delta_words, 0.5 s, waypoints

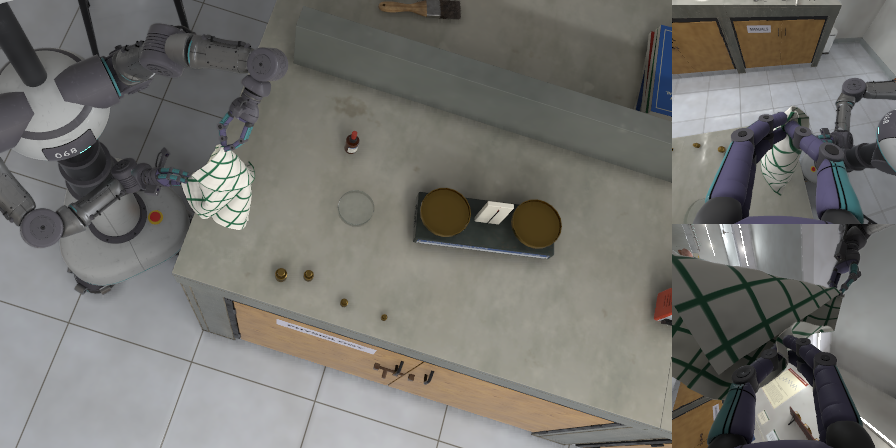R -189 1563 585, 80 -55 -23, -53 -84 14, 0, tips 0 -4 98, 8 5 98, -8 5 99. L -89 1347 575, -42 59 -69, -85 0 52, 0, tips 0 6 96, 8 -3 97, -8 -2 97. Camera 2622, 8 95 30, 100 -9 0

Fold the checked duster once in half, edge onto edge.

R up 3 away 1 tipaway 1 tipleft 1 open 1t500513493i500490495m500490495 L right 3 down 1 away 3 tipaway 1 tipright 1t500492497i500506497m500506497
